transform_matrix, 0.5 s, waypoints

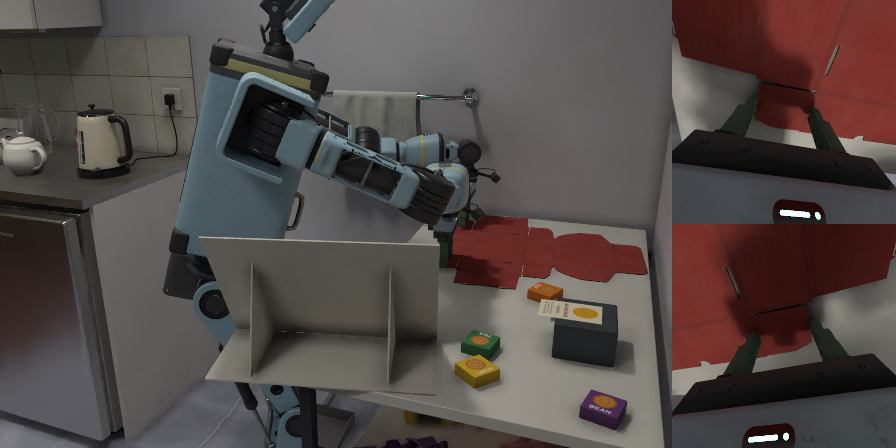R 475 -10 18, 3 4 -100, -45 -89 -5, 71. L 617 264 22, -4 -6 -100, -45 -89 7, 72. Base. Camera -4 -1497 641, 12 94 -32, 99 -14 -3
right matrix: 0.892 -0.450 0.031 0.475 -0.451 -0.891 0.041 -0.010 0.009 -0.050 -0.999 0.018; gripper: 0.071
left matrix: 0.893 -0.448 -0.038 0.617 -0.450 -0.891 -0.056 0.264 -0.009 0.067 -0.998 0.022; gripper: 0.072
base: 0.000 0.000 0.000

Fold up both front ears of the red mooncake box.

right matrix: 0.884 -0.439 0.161 0.488 -0.463 -0.868 0.178 0.016 0.061 -0.232 -0.971 0.069; gripper: 0.052
left matrix: 0.895 -0.440 -0.075 0.605 -0.445 -0.865 -0.231 0.236 0.036 0.241 -0.970 0.070; gripper: 0.053
base: -0.001 0.000 0.000
